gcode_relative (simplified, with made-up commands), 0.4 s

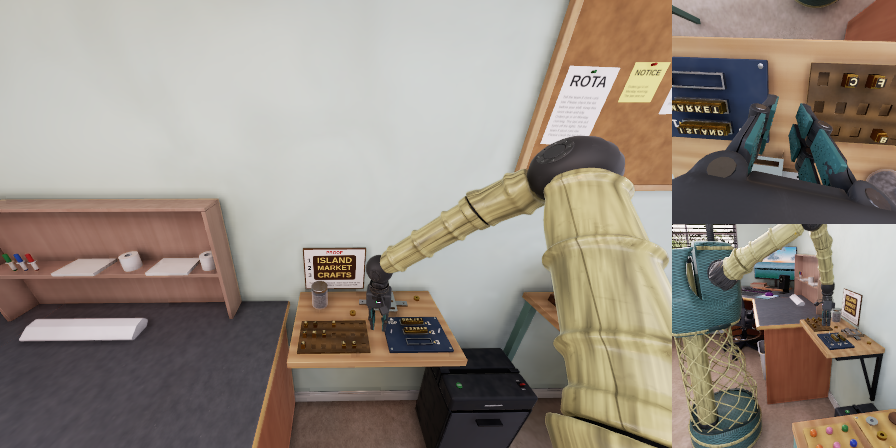R 669 -329 76, -2 -6 -100, 49 87 -6, 27. Base. Camera 140 -26 729, 88 -24 -41, -26 -96 0

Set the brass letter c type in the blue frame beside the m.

G91 G1 X-10.5 Y33.7 Z1.2 A-8.4 B-6.1 C-37.1 S26.8
